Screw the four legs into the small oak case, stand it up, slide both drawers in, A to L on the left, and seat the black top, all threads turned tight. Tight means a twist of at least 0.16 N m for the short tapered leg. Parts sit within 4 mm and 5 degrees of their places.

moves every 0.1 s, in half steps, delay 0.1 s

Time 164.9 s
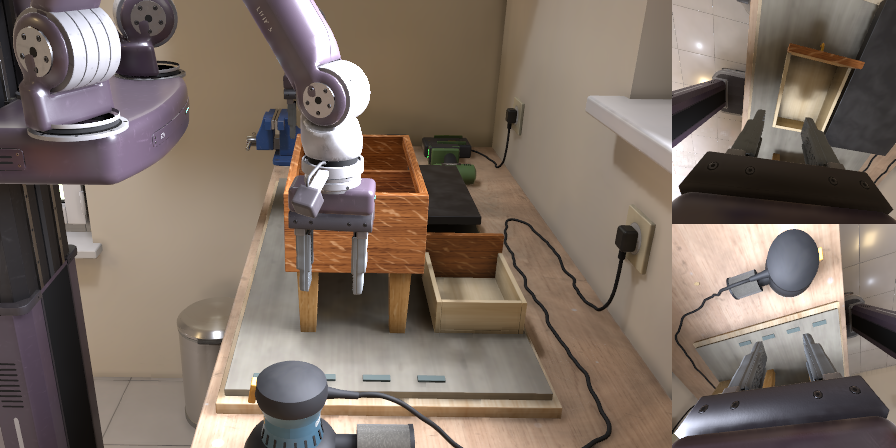C523 R501600433500600500401500512052e459490453 L486598598500600500600500502052e456480586

hold
R499494504500496500488
R497478522500480500500
R499458544500460500500
R499438563500448500500 L497500501
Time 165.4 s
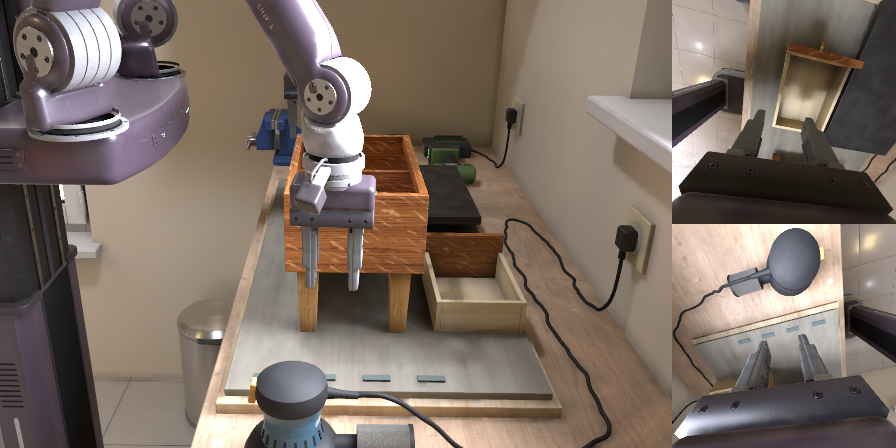C523 R501598434500600500400500505040e458489455 L487598598500600500600500502052e456480586

R499426577500442500500
R500426586500436500500
R500432592502432501500
R503442597502432501500
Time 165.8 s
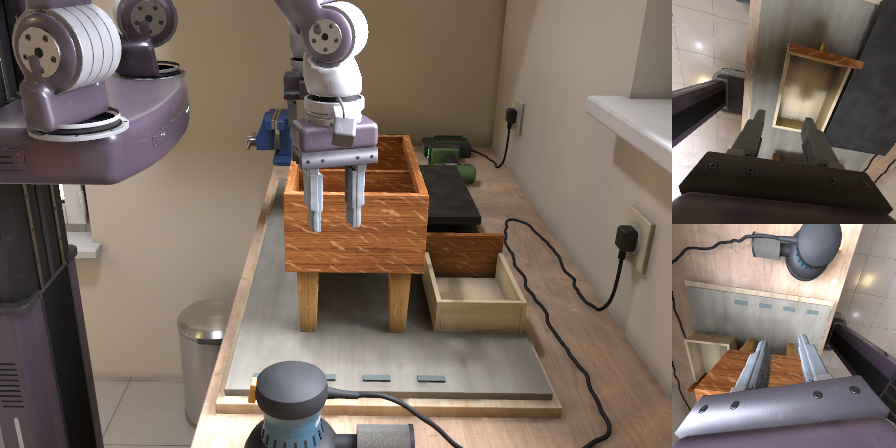C523 R501582452501600499409500458040e449477467 L486598598500600500600500502052e456480586

R503456604502430501500
R504472608502430501500e495482542 Le498500499
R504486613502432501500
R506502613502434501500
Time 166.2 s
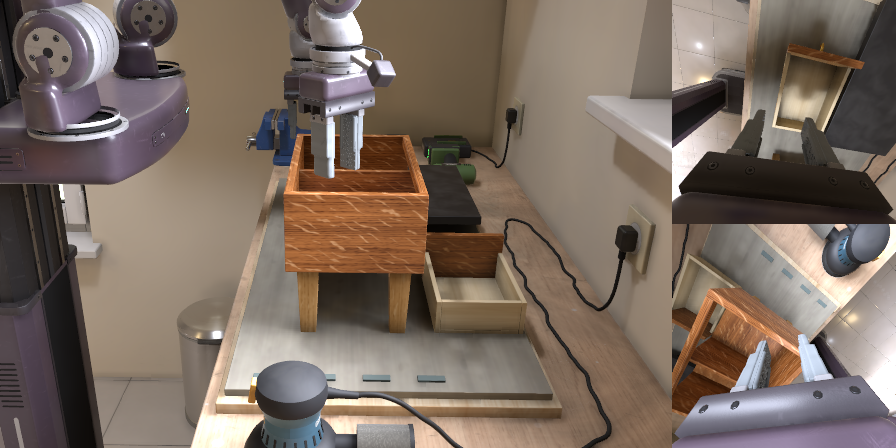C523 R503574475501600499441500419040e447473477 L487598598500600500600500502052e456480586

R506514613502436501500
R507522611502440501500
R506526607502446501500
R506522588502460501500
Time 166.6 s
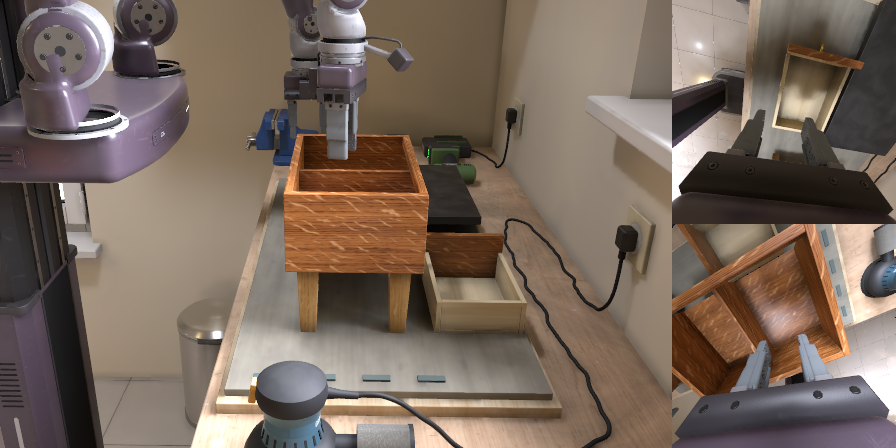C523 R504578498500600499483499401040e452477487 L487598598500600500600500502052e456480586

R503516564503476499500
R499508535
R498502512
R498500499502500501500
